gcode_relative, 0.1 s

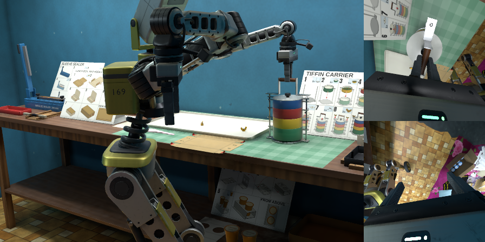R 160 -554 1116, 0 0 -100, 0 -100 0, 110. L 549 351 1046, 1 0 -100, -45 -89 0, 15. Base. Camera 279 -1590 1349, -9 97 -23, 100 8 -5

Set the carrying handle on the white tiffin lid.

T2 G91 G1 X0.2 Y-0.7 Z-2.4 A0.0 B0.0 C0.0 S0.0
